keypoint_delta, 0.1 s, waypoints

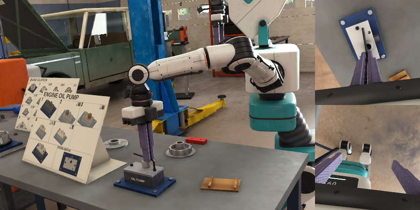R 289 152 1645, 0 100 0, 32 0 95, 128. L -66 397 968, 1 100 -5, 72 3 70, 4. Base. Camera 493, -2 24 97, 100 10 0

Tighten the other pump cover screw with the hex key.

R499500500 L509500503495500493494500512 B500500500
